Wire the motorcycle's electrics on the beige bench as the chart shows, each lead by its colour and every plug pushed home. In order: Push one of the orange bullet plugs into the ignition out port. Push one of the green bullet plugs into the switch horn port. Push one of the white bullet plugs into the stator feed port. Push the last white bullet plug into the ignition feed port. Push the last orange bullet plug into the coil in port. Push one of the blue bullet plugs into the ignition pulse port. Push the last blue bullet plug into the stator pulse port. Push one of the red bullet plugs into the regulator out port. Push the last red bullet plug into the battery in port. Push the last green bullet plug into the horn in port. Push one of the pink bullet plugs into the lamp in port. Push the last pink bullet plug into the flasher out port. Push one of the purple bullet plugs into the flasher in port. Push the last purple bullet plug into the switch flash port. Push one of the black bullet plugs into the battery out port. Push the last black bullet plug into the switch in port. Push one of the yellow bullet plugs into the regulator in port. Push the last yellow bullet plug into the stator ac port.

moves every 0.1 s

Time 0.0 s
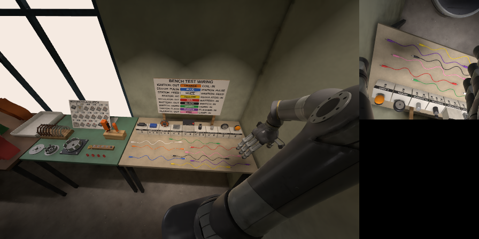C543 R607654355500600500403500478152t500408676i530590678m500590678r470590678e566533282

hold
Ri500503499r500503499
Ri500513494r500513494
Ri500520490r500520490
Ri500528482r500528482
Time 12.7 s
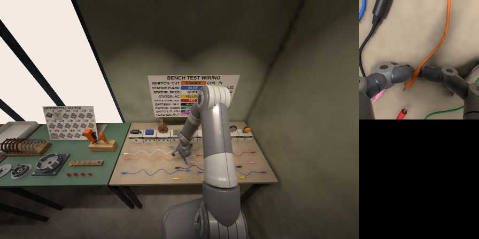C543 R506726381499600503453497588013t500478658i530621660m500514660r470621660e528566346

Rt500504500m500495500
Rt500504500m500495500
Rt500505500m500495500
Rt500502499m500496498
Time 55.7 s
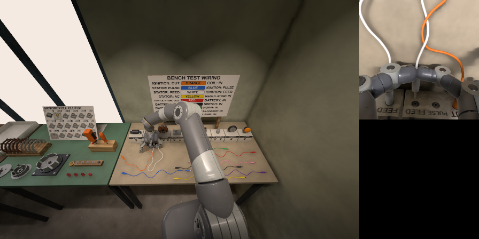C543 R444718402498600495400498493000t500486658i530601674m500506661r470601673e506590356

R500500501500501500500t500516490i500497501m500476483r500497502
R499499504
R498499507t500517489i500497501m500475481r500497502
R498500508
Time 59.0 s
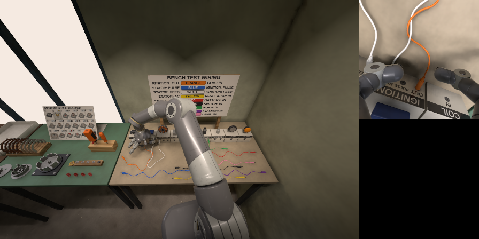C543 R431705398503600505410505457043t500466658i530625657m500532660r470625657e498581350

R460500483498473502500
R460501483498474502500
R460503482497474501500
R459504482497474501500
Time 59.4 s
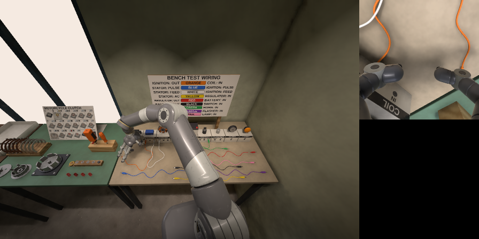C543 R413706390499600501435500424043t500466658i530625657m500532660r470625657e489588349

R460506482498474501500
R462509482499477501500
R466514484499481500500
R475520488499487500500
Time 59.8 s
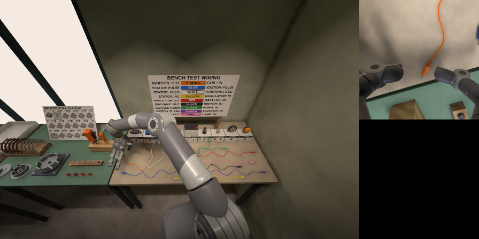C543 R398709383499600498463498407043t500466658i530625657m500532660r470625657e477599346

R484523492499492501500
R492517496500496501500
R496510498500498501500e497510501
R498504499e500507503
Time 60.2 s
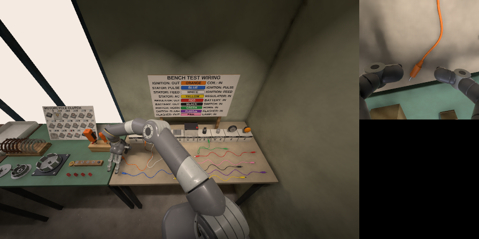C543 R391718380499600496475496403043t500466658i530625657m500532660r470625657e473607345

hold
R500500500
hold
R500501500t500506499m500496500
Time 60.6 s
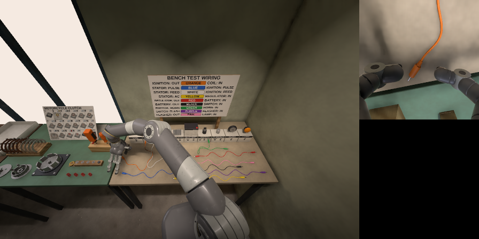C543 R391718380499600496475496403043t500466658i530625657m500532660r470625657e473608345

R500507499m500495500
R500513498t500506500
R500514498t500504500m500495500
R500511499t500503500m500495500
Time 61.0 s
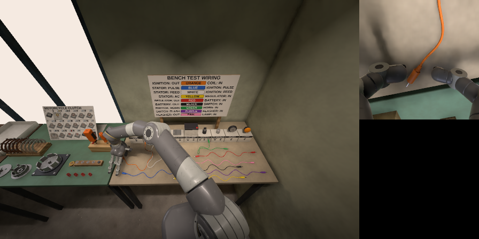C543 R391723379499600496475496403032t500471658i530625657m500527660r470625657e472610345

R500508499m500495500
R499504500t500503500m500495500
Rt500503500m500495500
Rt500503500m500495500
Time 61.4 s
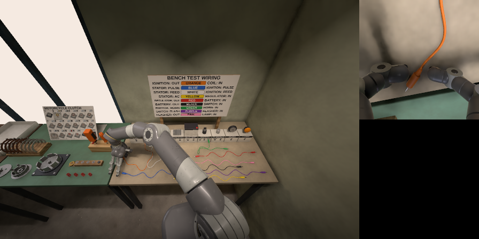C543 R391725379499600496474496403024t500474658i530625657m500521660r470625657e472612345

Rt500504500m500495500
Rt500504500m500495500
Rt500504500m500495500
Rt500504500m500495500
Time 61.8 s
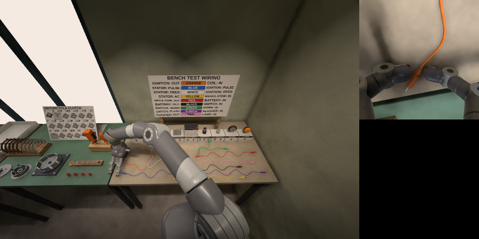C543 R391725379499600496475496403015t500477658i530625657m500516660r470625657e472612345

Rt500504500m500495500
Rt500505499m500495500
Rt500505499m500495500
Rt500501500m500496500
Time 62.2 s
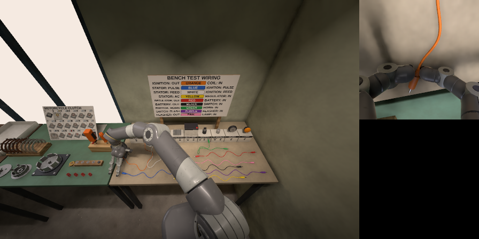C543 R391725379499600496475496403004t500482658i530625657m500510660r470625657e472612345

Rt500504497i500498502m500493495r500497503
Rt500507495i500494506m500488491r500493506
Rt500505496i500492506m500492494
Rt500506498i500492506m500492496r500492506
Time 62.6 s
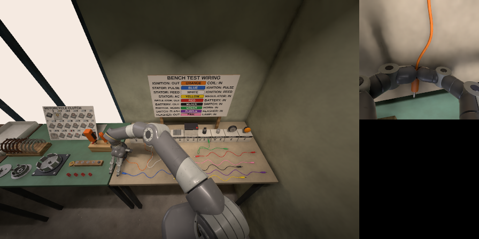C543 R391725379499600496475496403000t500484656i530619662m500507658r470619662e472612345

Rt500506498i500492506m500491496r500492506
Rt500507497i500492505m500490495r500492506
R501498500t500508497i500492505m500488494r500492505
R501496500t500508496i500492505m500487493r500492505
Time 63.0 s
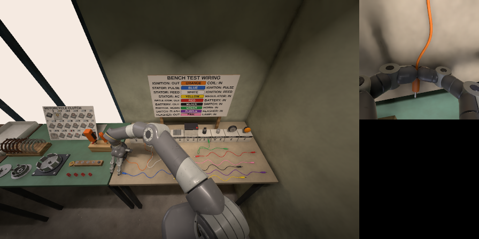C543 R391725379499600496475496403000t500485657i530610668m500507659r470611668e472612345

R500491500t500509496i500492505m500486492r500493504
R501485501t500510495i500492505m500485491r500493504
R504476505i500493504m500485490
R509472510500502499500t500510494m500484489r500495502
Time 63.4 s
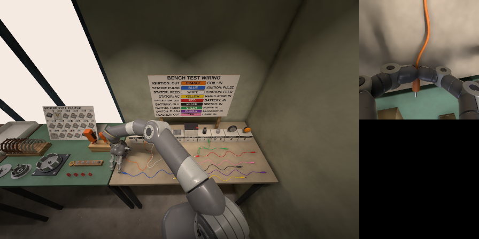C543 R391720379499600496475496403000t500485658i530603673m500507660r470603672e474607345

R515475516500515499500t500511494m500483489
R519484518500528499500t500511493m500482488r500498501
R519493518499536498500
R517499515498539498500t500512493m500481487
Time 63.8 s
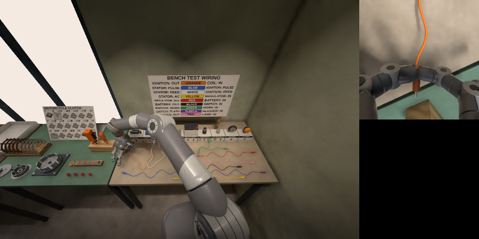C543 R399711387499600497440497420000t500486658i530599674m500507660r470599674e478600347

R513504512499540498500t500512492m500480486r500501500e506502504
R511506511499540498500t500513492
R510507512499539499500m500479485
R508508514499535499500
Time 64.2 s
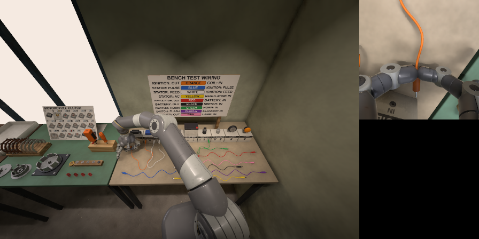C543 R403712392499600495407498463000t500486658i530599674m500507660r470600674e480601348

R506511519499525499500t500514491i500499500m500477484r500499500
R503512522500515500500
R501509518500508500500t500515490i500498501m500476482r500498501
R500505510500504500500i500498501r500497501
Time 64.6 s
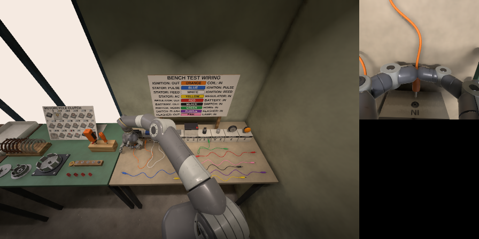C543 R406718401499600494400498498000t500486658i530598675m500507660r470599674e478609349

R500502504
Ri500498501r500497501
R500500500501500500500
R500500500
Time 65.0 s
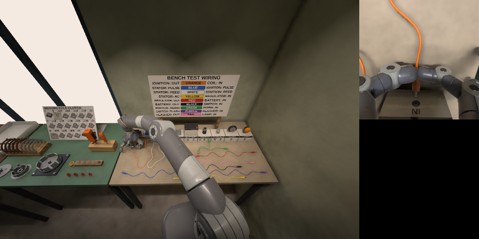C543 R406718402498600495400498499000t500486658i530596676m500507660r470596676e478611349

hold
R500500501
R500499504
R500499507
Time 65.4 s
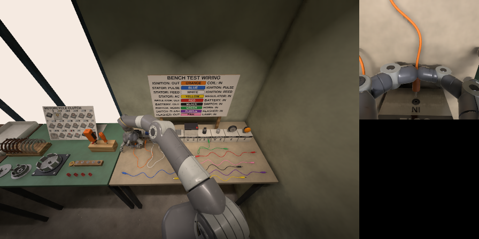C543 R406718403498600495400498499000t500486658i530596676m500507660r470596676e477611349

R499500508
R499502507
R500502507
R501502506
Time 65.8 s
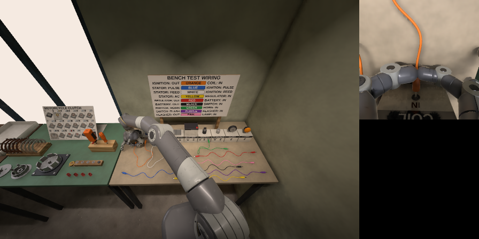C543 R406719407499600495400498499000t500486658i530596676m500507660r470596676e476616348

R500497506503497501500
R500494506507495501500
R501491508508495500500
R501491509507495500500
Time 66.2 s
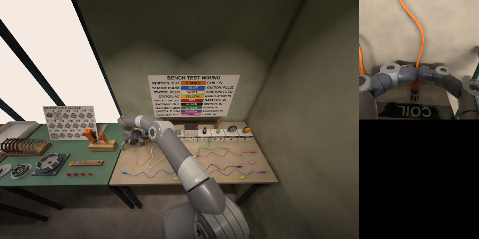C543 R406718408498600502400498493000t500486658i530596676m500507660r470596676e477611348

R501493510t500517489i500499500m500474481r500499501
R502495512
R502496513
R502496513
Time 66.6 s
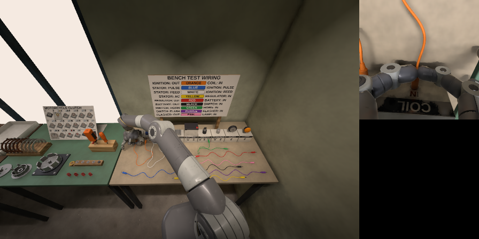C543 R406717410498600503400498491000t500486659i530594676m500506661r470595676e477611349

R502496511
hold
hold
R501495506t500515490i500503499m500477483r500503498
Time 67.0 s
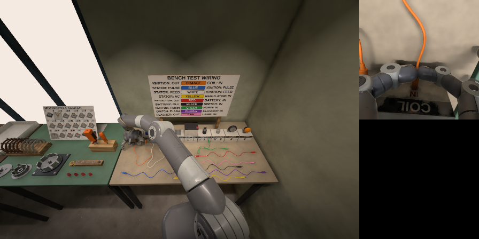C543 R406717410498600504400499491000t500486659i530594676m500506661r470595676e477611349

R501495502t500503495i500513494m500495492r500514492
R501496500t500488499i500522487m500516498r500517491
R500496500t500482499i500521486m500522499r500522486
R499496499t500479501i500516489m500526501r500517487
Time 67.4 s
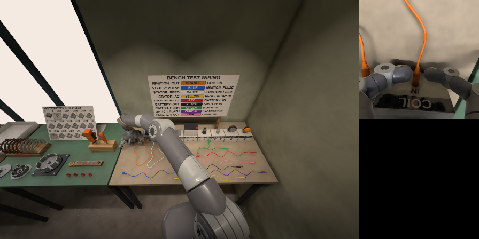C543 R405716409498600505400498491023t500475658i530616664m500521659r470615665e477609348

Rt500488500i500510492m500515501r500512490
R500500499t500495500i500507495m500506500r500507494
R500498498r500504497
R501494492500498500500i500505496m500499500
